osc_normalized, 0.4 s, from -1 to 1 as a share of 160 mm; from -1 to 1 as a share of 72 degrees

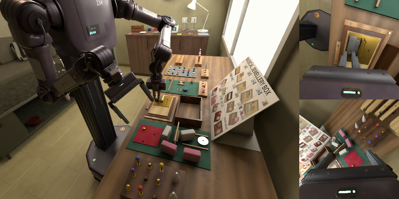R 439 -182 230, 56 7 -82, -36 -88 -32, 110. L 346 133 45, 0 0 -100, 95 32 0, 13. Base. Camera 674 -489 550, -42 69 -59, 87 49 -5

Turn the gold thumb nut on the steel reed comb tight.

[0.000, 0.000, 0.000, 0.000, 0.000, 0.000, -1.00, 0.000, 0.000, 0.000, -0.001, 0.000, -0.636, 0.86, 0.000, 0.000, 0.000]
